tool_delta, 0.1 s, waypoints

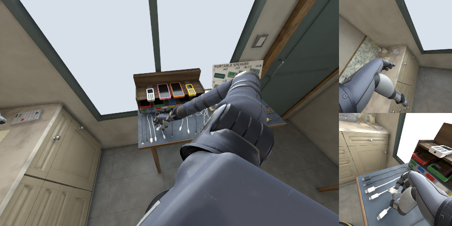R -71 653 420, -29 90 -31, -78 -4 63, 4, tips 18 33 106, 19 59 109, 6 45 62, -10 43 56, -22 42 51. L -479 237 214, 0 100 0, 79 0 -61, 96, tips 15 12 123, 21 -106 124, 4 -106 125, -13 -107 122, -28 -104 102. Base. Head -53 50. Camera 691, 0 76 65, 100 0 0

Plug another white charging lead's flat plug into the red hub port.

R496505496493499516497t500506497i501492496m500500500r500500500l500500500 L500500500 B500500500 E502500
